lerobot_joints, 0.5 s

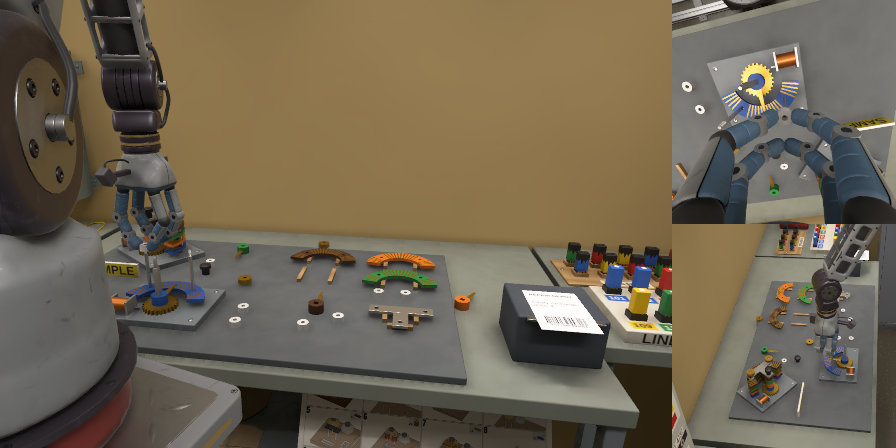R joints -33 35 117 0 29 -61, 639 267 121, -1 0 -100, -8 100 0, 12, tips 18 -13 146, 18 15 146, -18 7 143, -18 -6 143. Torso joints 498. Base. Camera 84 -312 388, 87 38 -31, 40 -92 1
{"j1.pos": -33.4, "j2.pos": 34.6, "j3.pos": 117.1, "j4.pos": 0.0, "j5.pos": 28.8, "j6.pos": -61.3, "grip.pos": 9, "thumb_x.pos": 18.5, "thumb_y.pos": -12.6, "thumb_z.pos": 146.2, "index_x.pos": 18.4, "index_y.pos": 15.3, "index_z.pos": 146.1, "middle_x.pos": -18.4, "middle_y.pos": 6.7, "middle_z.pos": 143.2, "ring_x.pos": -18.4, "ring_y.pos": -6.5, "ring_z.pos": 143.2, "t1.pos": 498.3, "forward.pos": 0.0, "left.pos": 0.0, "turn_left.pos": 0.0}

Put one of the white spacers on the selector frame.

{"j1.pos": -33.4, "j2.pos": 36.6, "j3.pos": 117.2, "j4.pos": 0.0, "j5.pos": 26.7, "j6.pos": -61.2, "grip.pos": 0, "thumb_x.pos": 18.5, "thumb_y.pos": -4.6, "thumb_z.pos": 143.1, "index_x.pos": 18.4, "index_y.pos": 2.9, "index_z.pos": 141.4, "middle_x.pos": -18.4, "middle_y.pos": 3.7, "middle_z.pos": 142.0, "ring_x.pos": -18.4, "ring_y.pos": -4.4, "ring_z.pos": 142.2, "t1.pos": 498.3, "forward.pos": 0.0, "left.pos": 0.1, "turn_left.pos": 0.0}
